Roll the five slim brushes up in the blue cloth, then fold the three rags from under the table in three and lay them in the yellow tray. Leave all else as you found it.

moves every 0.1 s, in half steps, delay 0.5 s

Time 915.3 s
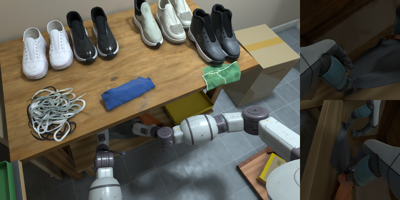C556 R487768391485564576402479499000t518546654i531559654m505562654e632713364 L438768377485584552524554419026t521466653i530419654m506419655e470739214

hold
R500498500
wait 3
R511490509497502509500 L521502515
R522478516495504518500 L541504525
R527474521494504521500 L543510525
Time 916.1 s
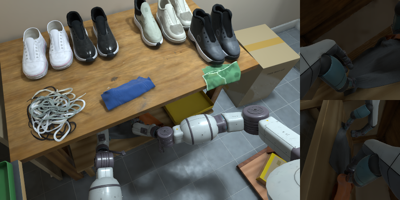C556 R487768391486564576402479499000t518546654i531559654m505562654e632713364 L438768377485584552524554419026t521466653i530419654m506419655e470739214

R527474521494504521500 L527512515
R529478521494502521500e549512496 L514514506
R532480524494502521500e553510495 L508510498
R534484523493500519500e554512492 L514508483
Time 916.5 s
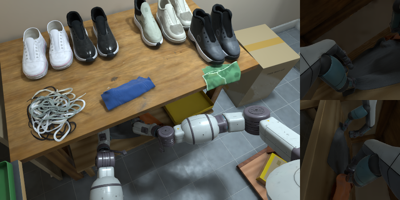C556 R490765393483564574404473501000t518546654i531559654m505562654e636714363 L442769379485584552524554419026t521466653i530419654m506419655e472742217

R537484525491498519500e555512490 L522506468
R539488526489498520500e559512487 L530506453t500503501
R539488526489496520500e556512485 L535504448
R538490524491496519500e555514481 L536504447t500505501
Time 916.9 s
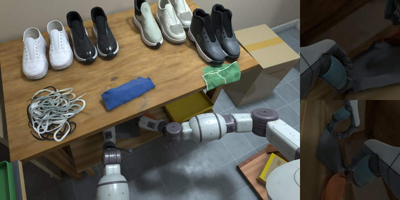C556 R496760397474565572409459505000t518545654i531559654m505562654e647717362 L446770381485584552524554419024t521464652i530419654m506419655e476745218

R540492528491496519500e552518478 L533504450t500505501
R540492528489498518500 L531504455500500500500t500506502
R537492525491498517500 L525504463
R524494516495498512500 L516504478t500506502
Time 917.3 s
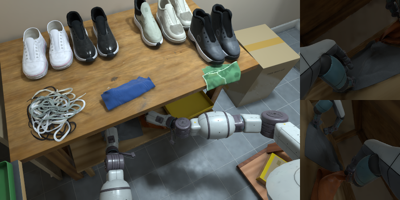C556 R503757402464566566416447507000t518545654i531559654m505562654e659719360 L452771372485584552524554419023t521462652i530419654m506419655e480747209

L506506492t500507501
hold
hold
R500500500 Lt500508501
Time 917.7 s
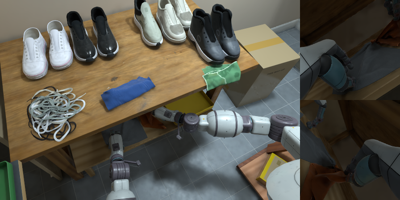C556 R511755407454565561423436509000t518545654i531559654m505562654e669722355 L458770363484584552524555420024t521463653i530419654m506419655e484748200

hold
L503506495
L507506483
L513506473t500508501
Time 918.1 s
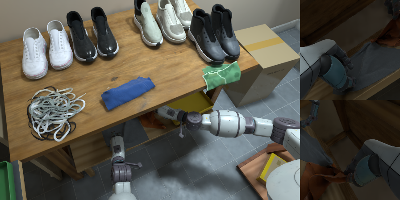C556 R512755408452564560425435509000t518545654i531559654m505562654e670724353 L458770362484584552524554420024t521464653i530419654m506419655e484748199

L514506469
L511504474
L504496484
L485486498
L449486511t500505501
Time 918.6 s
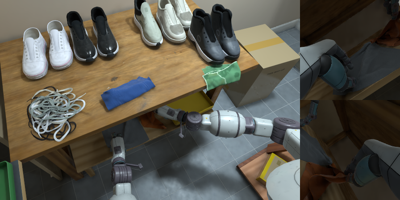C556 R512755408452564560425435509000t518545654i531559654m505562654e670724353 L460770359484584552524554420025t522464653i530419654m506419655e485748196

L425490520t500499500
L423498523t500495499
L441504520t500494499
L466512512
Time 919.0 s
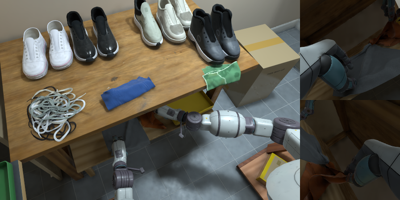C556 R512755408452564560425435509000t518545654i531559654m505562654e670724353 L460769356484584552524554419031t522470654i530419654m506419655e485747193

L489516505
L500514500
L503510495
L509506481
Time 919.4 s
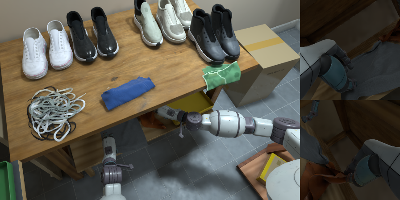C556 R512755408452564560425435509000t518545654i531559654m505562654e670724353 L447768360485584552524554419029t522469654i530419654m506419655e476742196

L516504468
L518502463
L518502463t499504501
L517504466t499504501
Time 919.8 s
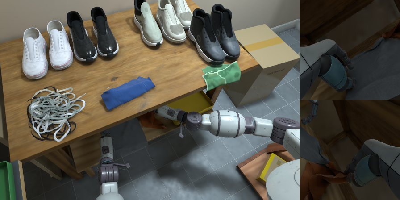C556 R512755408452564560425435509000t518545654i531559654m505562654e670723353 L444771361485584552524554420024t522464653i530419654m506419655e474741198

L513504473t499505501
L506504486
L503504495t500506501
hold
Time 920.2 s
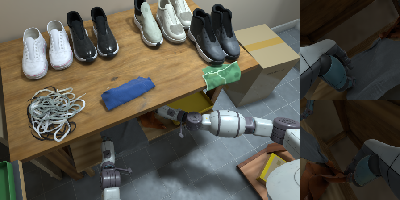C556 R512755408452564560425435509000t518545654i531559654m505562654e670724353 L447771355485584552524554420023t522463653i530419654m506419655e476741193

Lt500507501
hold
Lt500508501
Lt500508502
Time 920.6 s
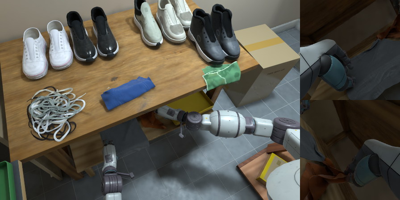C556 R512755408452564560425435509000t518545654i531559654m505562654e670724353 L449771350484584552524555420023t521463653i530419654m506419655e478741187

Lt500508502
Lt500508502
hold
Lt500509501
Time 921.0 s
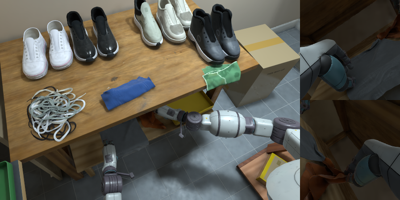C556 R512755408452564560425435509000t518545654i531559654m505562654e670724353 L449771350484584552524554420024t521463653i530419654m506419655e478741187

hold
hold
Lt500509502
Lt500509502
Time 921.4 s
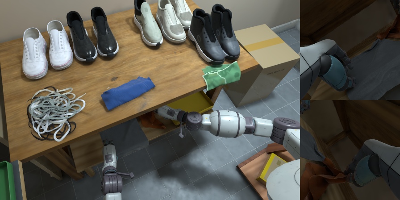C556 R512755408452564560425435509000t518545654i531559654m505562654e670724353 L449771350484584552524555420024t521464653i530419654m506419655e478741187

Lt500510502
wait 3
L496506507
L490506516
L486510523
L486512523
L490512516t498505500
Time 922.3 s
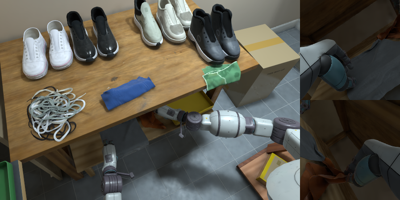C556 R512755408452564560425435509000t518545654i531559654m505562654e670724353 L449770351484584552524555420025t521465653i530419654m506419655e478741187

hold
Lt498504500
hold
Lt498503501
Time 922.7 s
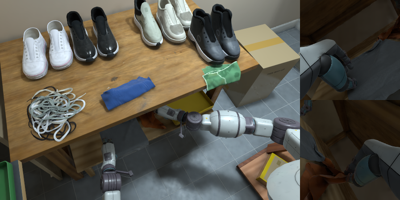C556 R512754408452564560425435509000t518545654i531559654m505562654e670724353 L448770353485584552524554419029t522468654i530419654m506419655e477741190

hold
Lt498502501
hold
Lt498502500
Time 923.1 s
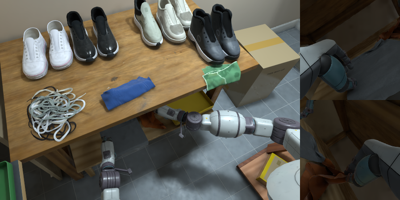C556 R512755408452564560425435509000t518545654i531559654m505562654e670724353 L447770355485584552524554419029t522468653i530419654m506419655e476740192

Lt498503500
Lt498503500
hold
hold
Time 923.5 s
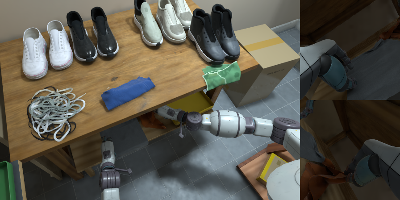C556 R512755408452564560425435509000t518545654i531559654m505562654e670724353 L447770355485584552524554419028t522467654i530419654m506419655e476740192

Lt498503501
L498502501
L502494501
L512488505
L525486507t500501500
L539488513502502501500t501498499
L556490519500504500500t502497499
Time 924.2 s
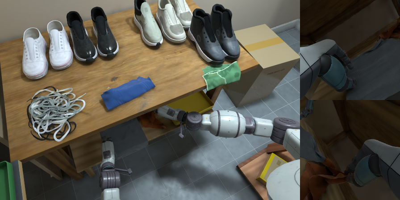C556 R512755408452564560425435509000t518545654i531559654m505562654e670724353 L447770355485584552524554419026t521465653i530419654m506419655e476741192

L565492522500506500500
L570490523500506500500
L571494522500506500500
L570494523e525520520
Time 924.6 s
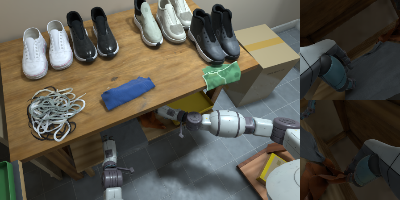C556 R512755408452564560425435509000t518545654i531559654m505562654e670724353 L450768356485584552524554420028t520468654i530419654m506419655e477742193

L568498524500504500500e525520522
L568500526500506500500e530524524
L568504526e535526527
L569504527500504500500e535524527
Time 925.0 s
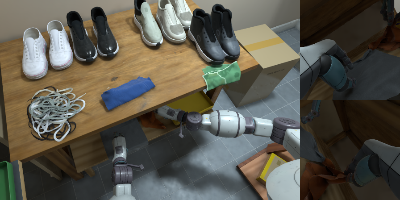C556 R512755408452564560425435509000t518545654i531559654m505562654e670724353 L464766360486584553521554419026t521465653i530419654m506419655e482746196

L561502523500504500500e530520524
L547500517500504500500e524514518
L528500510e516508510
L512500505e506504505
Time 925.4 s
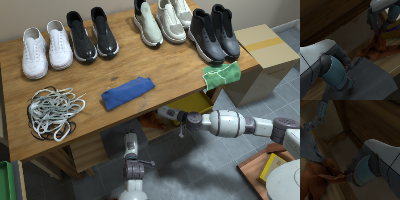C556 R512755408452564560425435509000t518545654i531559654m505562654e670724353 L479766365488584553518554418026t521465653i530419654m506419655e489751201

Le500502500
hold
L500500500
hold
